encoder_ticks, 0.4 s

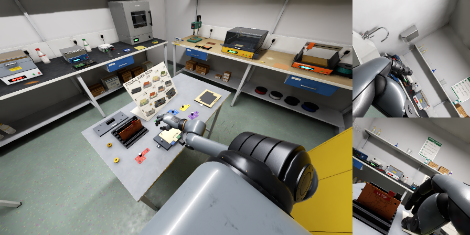R joints -34 41 -7 130 16 -9 23, 469 -278 149, 59 27 -76, 76 11 63, 14, tips 16 31 124, 25 60 124, 6 61 124, -13 40 66. L joints -28 12 70 122 -70 54 -142, 297 521 451, 83 -53 15, -54 -84 1, 96, tips 17 13 122, 29 -106 123, 6 -107 125, -18 -107 121. Torso joints 760. Base. Head -44 47. Camera 107 -55 664, 49 -47 -73, -69 -72 0
1664,2509,1971,3522,2234,1941,2314,14,16,31,124,25,60,124,6,61,124,-13,40,66,1731,2181,2845,3437,1254,2667,434,96,17,13,122,29,-106,123,6,-107,125,-18,-107,121,760,0,0,2048,1547,2584

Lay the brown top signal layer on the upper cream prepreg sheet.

2053,2644,1863,3480,2408,1464,2444,15,16,31,124,25,62,124,6,62,124,-13,40,66,1731,2183,2846,3437,1254,2667,435,96,17,13,122,29,-106,124,6,-107,125,-18,-107,121,759,0,0,2048,1547,2584
